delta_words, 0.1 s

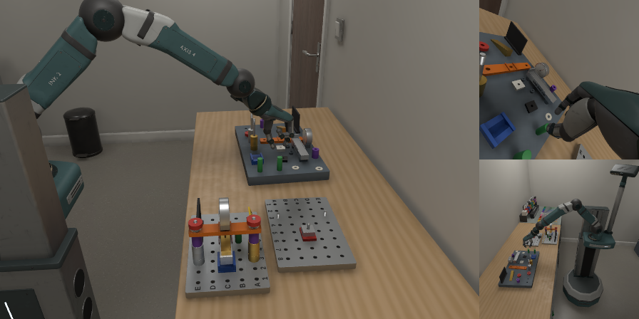R 109 480 1016, 5 100 1, 95 -5 32, 11, tips 15 28 124, 15 65 125, 7 43 74. Base. Camera 596, -1 46 89, 100 2 0

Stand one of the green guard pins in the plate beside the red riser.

R right 1 up 7 near 5 cw 1 open 1t499500501i499500500m500500500 B500500500
